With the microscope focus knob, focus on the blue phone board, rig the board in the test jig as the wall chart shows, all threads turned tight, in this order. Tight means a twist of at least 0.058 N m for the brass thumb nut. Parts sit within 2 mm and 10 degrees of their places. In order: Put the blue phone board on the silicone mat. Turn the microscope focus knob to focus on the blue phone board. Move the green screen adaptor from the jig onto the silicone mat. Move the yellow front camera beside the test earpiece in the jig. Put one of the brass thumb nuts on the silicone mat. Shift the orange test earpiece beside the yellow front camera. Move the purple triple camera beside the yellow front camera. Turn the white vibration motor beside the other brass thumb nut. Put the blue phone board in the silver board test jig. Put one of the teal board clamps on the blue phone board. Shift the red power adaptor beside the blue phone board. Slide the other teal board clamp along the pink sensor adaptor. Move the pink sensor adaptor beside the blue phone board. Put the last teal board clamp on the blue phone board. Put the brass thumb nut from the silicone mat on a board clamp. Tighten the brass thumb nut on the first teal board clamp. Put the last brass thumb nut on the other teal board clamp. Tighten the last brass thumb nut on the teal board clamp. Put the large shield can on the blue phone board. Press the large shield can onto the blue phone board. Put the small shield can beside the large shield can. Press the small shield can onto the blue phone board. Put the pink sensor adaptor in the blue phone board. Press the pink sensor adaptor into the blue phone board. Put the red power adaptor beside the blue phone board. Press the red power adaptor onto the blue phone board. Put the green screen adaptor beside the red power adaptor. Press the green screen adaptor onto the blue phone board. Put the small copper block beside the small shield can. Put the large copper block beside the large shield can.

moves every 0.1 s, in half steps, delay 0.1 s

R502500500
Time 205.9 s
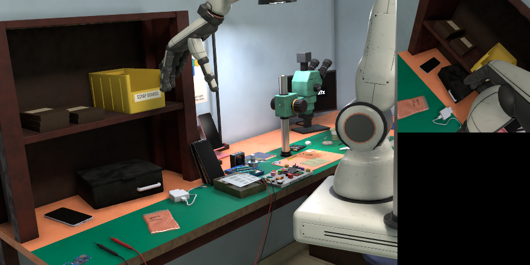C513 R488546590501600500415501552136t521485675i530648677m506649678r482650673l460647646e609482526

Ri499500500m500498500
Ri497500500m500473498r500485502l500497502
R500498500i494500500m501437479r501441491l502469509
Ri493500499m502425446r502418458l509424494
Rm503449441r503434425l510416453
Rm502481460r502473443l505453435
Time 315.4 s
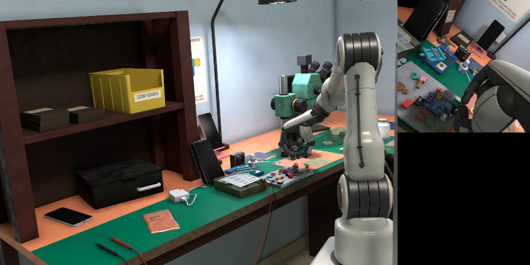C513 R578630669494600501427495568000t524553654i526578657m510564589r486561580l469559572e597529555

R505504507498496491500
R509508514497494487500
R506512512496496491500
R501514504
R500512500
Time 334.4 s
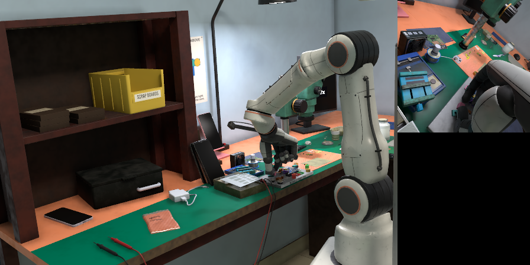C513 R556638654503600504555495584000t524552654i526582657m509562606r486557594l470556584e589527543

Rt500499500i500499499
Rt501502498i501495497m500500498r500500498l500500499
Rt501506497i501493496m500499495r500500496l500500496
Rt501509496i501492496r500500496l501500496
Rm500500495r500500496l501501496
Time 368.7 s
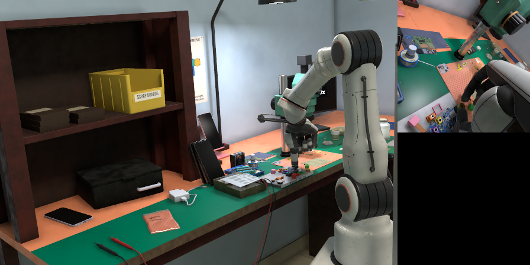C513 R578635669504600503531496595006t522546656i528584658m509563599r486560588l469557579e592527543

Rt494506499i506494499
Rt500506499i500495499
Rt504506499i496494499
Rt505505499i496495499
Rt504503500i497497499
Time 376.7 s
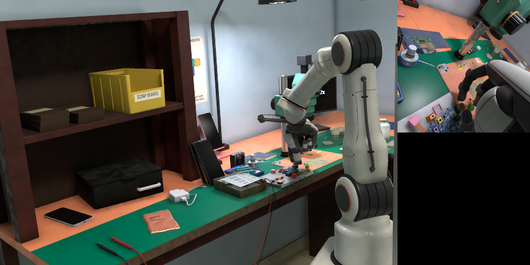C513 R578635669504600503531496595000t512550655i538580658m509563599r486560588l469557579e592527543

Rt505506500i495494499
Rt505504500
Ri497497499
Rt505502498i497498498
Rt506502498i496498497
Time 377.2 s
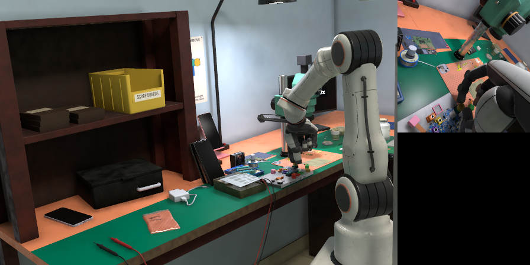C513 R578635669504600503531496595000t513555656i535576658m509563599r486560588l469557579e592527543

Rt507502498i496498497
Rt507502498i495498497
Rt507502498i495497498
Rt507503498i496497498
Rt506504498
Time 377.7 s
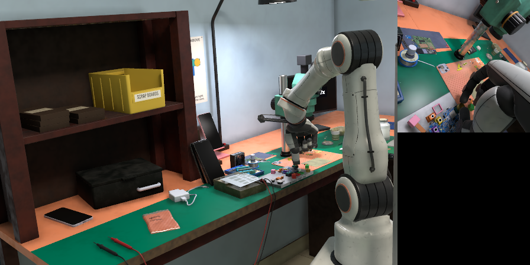C513 R578635669504600503531496595000t520551656i528580658m509563599r486560588l469557579e592527543

Rt503499500i499500500
Rt502497500i499503500
Rt501495500i499505500
Rt498496500i502504500
Rt492499500i506501500
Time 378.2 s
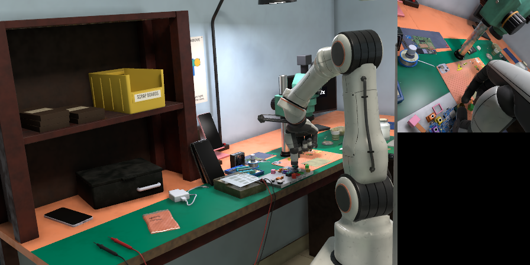C513 R578635669504600503531496595004t525548656i525583658m509563599r486560588l469557579e592527543

Rt488503500i511497500
Rt488506500i511494500
Rt494506499i506494499
Rt500506499i500494499
Rt504506499i496494498
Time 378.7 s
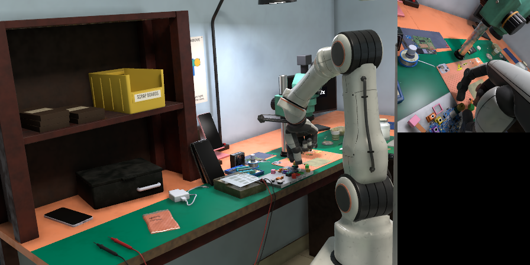C513 R578635669504600503531496595000t511552655i539579658m509563599r486560588l469557579e592527543

Rt505506499i496495498
Rt504503500i497497499
Rt505502499i497497499
Rt506501499i496498498
Rt507501499i495498498
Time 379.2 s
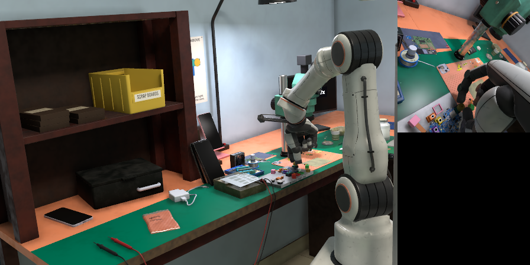C513 R578635669504600503531496595000t513555656i536576658m509563599r486560588l469557579e592527543

Rt508502498i495498497
Rt508502498i495497497
Rt508503498i495497497
Rt508503498
Ri499496498
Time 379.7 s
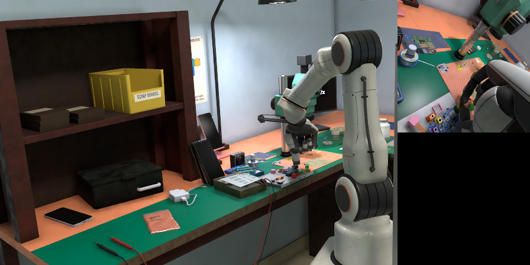C513 R579635669504600503531496595000t520552655i527580658m509563599r486560588l469557579e592527543

Rt503502499i500498499
Rt502498499i500502499
Rt502495500i500505500
Rt501495500
Rt499497500
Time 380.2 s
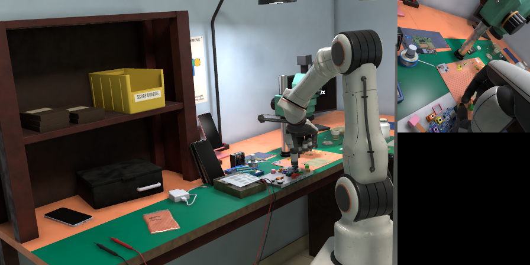C513 R578635669504600503531496595003t526549655i526582657m509563599r486560588l469557579e592527543

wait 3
Ri500501500m500500502r500499502l500500502
Rt499501500i499502499m500498506r500500503
Rr500500503l500500502
Rt500506500i500494500m499500504r500498504l501498504
R498500498502500502500i500495500
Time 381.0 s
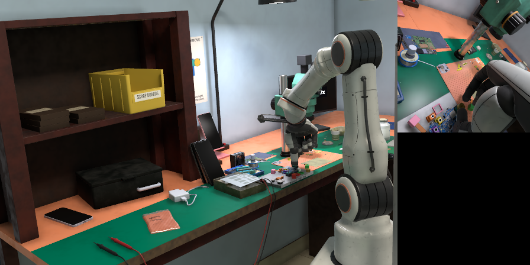C513 R578635669504600503531496595006t524547655i525587657m509561604r486559590l469557581e592527543

R499500496503500505500t500505500i501494500
Rt500503500i501494500r500500501
Rt500498499i501494499
Rt501503497i501494496m500500499r500500499l501501499
R498502498t501510495i502490493m500500495r500500496l501501497
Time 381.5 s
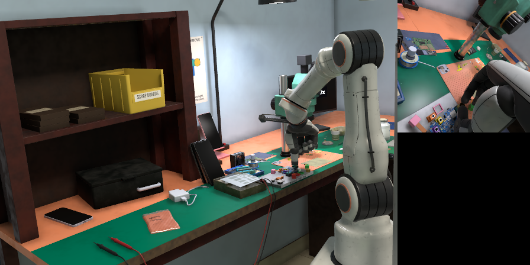C513 R578635669502600504532495595000t524551655i526581659m509562605r486557594l469555584e593527542

R498504498t502515493i503485490r500500496l501501496
R498504498500506500500m500500495r500500496l501501496
R498504498500520500500t502515493i503483490m500500496r500500496l501501496
R498504498498530500500m500500496r500501496l501501497
R498504498498534500500m500500496r500501496l500501497
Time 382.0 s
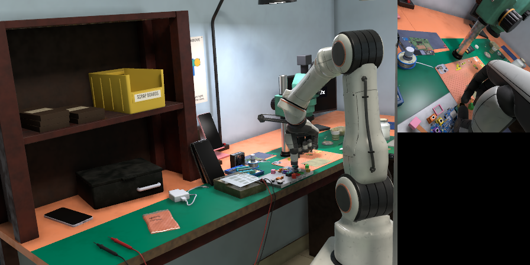C513 R578635669502600505538495592000t524552654i526581658m509562598r486557588l470557579e592527543

R498504498500534500500m500500496r500501496l500501497
R498504498500534500500m500500496r500501496l500501497
R498504498498534500500m500500496r500501496l500501497
R500504498498534500500
R501504496498534500500t507516493m500501497r499502498
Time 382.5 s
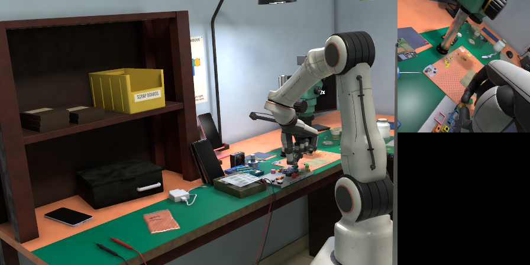C513 R578635669503600504564496576000t521552654i526581658m509562592r486559582l469559574e589528549

R499504496498534498500
R498504498498528498500
hold
R498504500500504500500
hold
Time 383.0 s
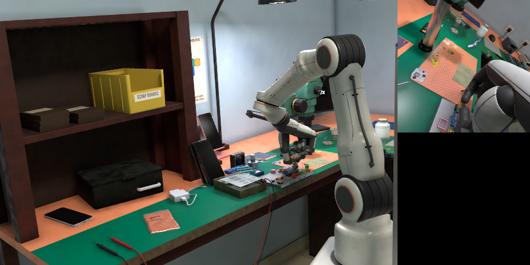C513 R578635668504600502581495558000t521552654i526581658m509563589r486560580l469559573e586529555

hold
R500502500t506513494i502487493m500501500
R500500500t502505498i500495498
Rt500499500i500501500m500499500
R500498498m500499500
R500490498t500497500i500502500
R502480498498498502500t500497500i500504500m500500501r500500501l500500501
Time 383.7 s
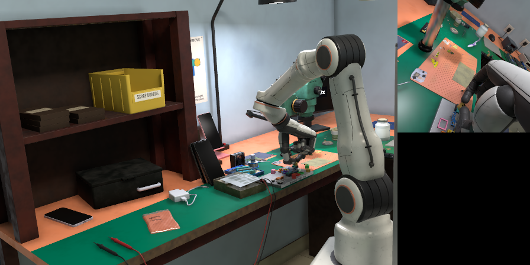C513 R578635668504600502581495558000t521552654i526581658m509563589r486560580l469559573e586529555

R509478498486486515500t502498500m500499508r500498506l500500504
R513480497475470527500t503500500m500498510r500498505l500499505
R515484497475456527500i499500499m500499510r501496506l501498505
R513490497481448520500m500500508r500499507
R512494492487440511500t501500500m500500503r500500506l500500502
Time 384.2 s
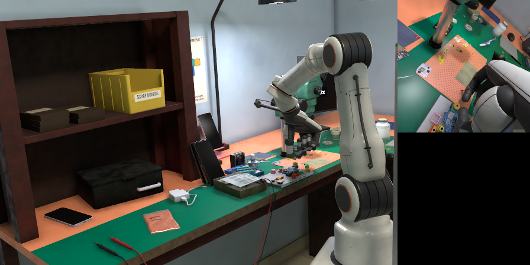C513 R579631667491599487567516572003t523549654i526585657m509561599r486557586l469558578e590528552

R511496486495434505500m500501503r500501505l500500502
R510498484500432502500i500499500l500500502
R509498486502436502500m500501503l500500502
R509498486500440502500l501500502
R509500486500440502500
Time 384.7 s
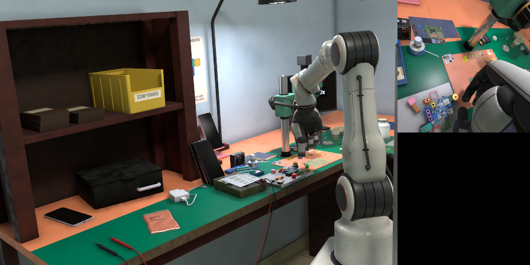C513 R582630664497597476514524596003t524549654i525585657m509562605r486557594l469557582e593527548

R507500485500438502500l501499501
R508500483502440502500l500499501
R510500484509444506500l500499501
R510500484516448510500
R510500482520456513500l501499501
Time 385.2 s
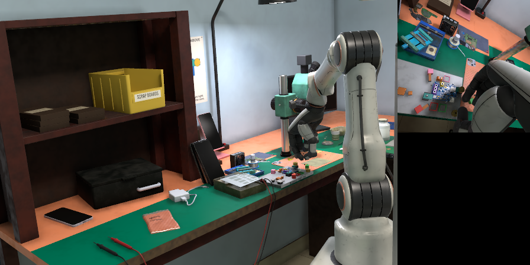C513 R585630660509598480459521589003t524549654i525585657m509562605r486557594l469556584e595527547

R510502484522466519500
R509502486524472522500
R506500491515484514500
R503500497505496505500
hold
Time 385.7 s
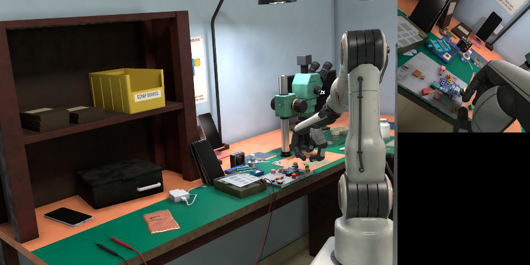C513 R587630658498600502433498574003t524549654i525585657m509562605r486557594l470555585e596527542

hold
hold
hold
R498500500
hold
R498500498
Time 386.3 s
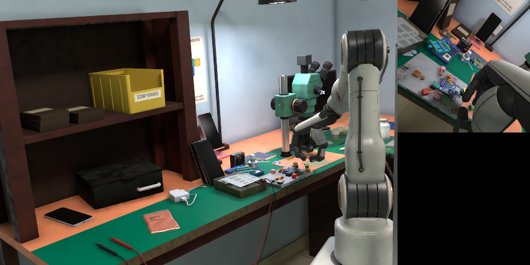C513 R587630658498600502433497574003t524549654i525585657m509562605r486557594l470555585e596527542

hold
hold
hold
R500514500
R500528498
R500534498
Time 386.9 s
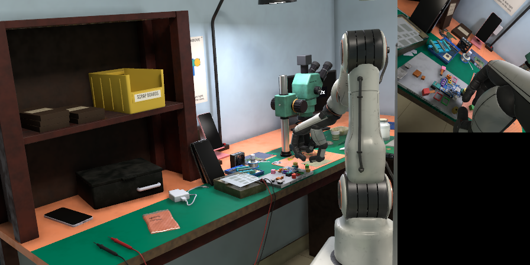C513 R587632658498600502433497574003t524549654i525585657m509562605r486557594l470555585e596527543

R500528500
R498518500
R498508498
R500502498
R500500500
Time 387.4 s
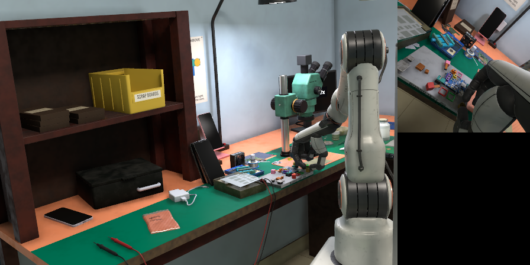C513 R587638657498600501433497574003t524549654i525585657m509562605r486557594l470555585e596527545

hold
hold
Rt500502501i500497500
Rt500504500i501495500
Rt500504500i501494500
Rt500504500i501494500
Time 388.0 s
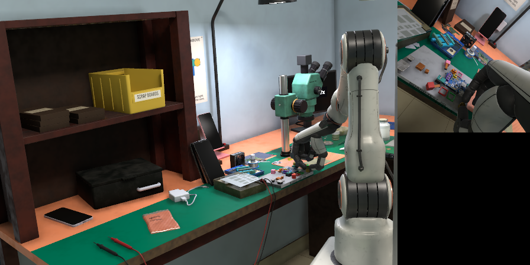C513 R587638658498600501433497574000t524551655i526582657m509562606r486557594l470555585e596527545

Rt500501499i500497498m500500499
Rt501505497i501495496m500500496r500500496l500501497
Rt501509495i501492495m500499495l501500496
Ri501492495m500500495r500500496l501501496
R500498498t501510495i501491495m500500495r500500496l501501496
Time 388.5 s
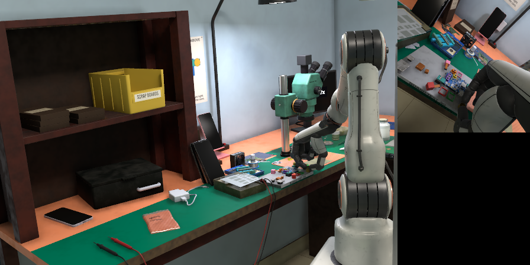C513 R587638658498600502433497574000t524551655i526581657m509561601r486557590l470556581e596527545

R500490498m500500496r499500496
R500480500m500500496r499501496l500501497
R498472500m500500496r500501496l500501497
R497468497i502491496m500500496r500501496l500501497
R478468489m500500496r500501496l500501497
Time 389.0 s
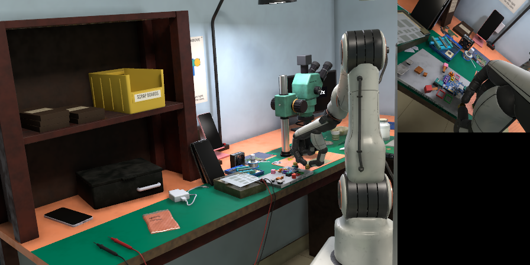C513 R587634657498600502433497574000t524551655i526581657m509562594r486558584l470558576e596527544

R457474482
R440486476m500502498r499502498l500501498
R432496473
R436500473
R448504476t502510495m500501499r500502499
